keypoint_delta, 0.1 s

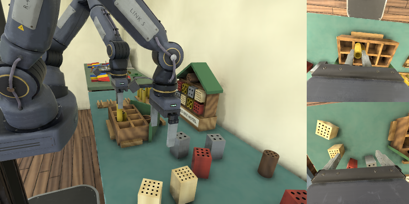R 36 265 456, 0 100 0, -37 -1 93, 110. L -133 276 687, 0 100 0, -38 0 93, 23. Base. Camera 1201, 2 35 94, 100 -4 0

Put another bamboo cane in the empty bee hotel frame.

R500500500 L500505500504501490496501509 B500500500
